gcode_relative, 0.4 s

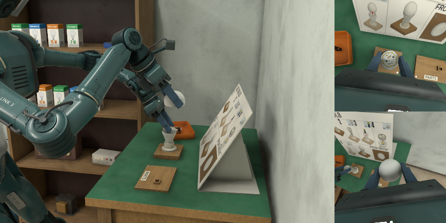R 572 -217 308, 61 11 -78, 18 -98 0, 56. L 612 123 113, 55 -20 -81, -33 -94 0, 47. Base. Camera 418 -1124 544, 14 95 -28, 99 -15 0

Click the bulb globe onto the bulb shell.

T1 G91 G1 X0.0 Y0.0 Z0.0 A0.0 B0.0 C0.0 S46.3
T2 G91 G1 X0.2 Y0.0 Z-4.3 A0.0 B0.0 C0.0 S36.9
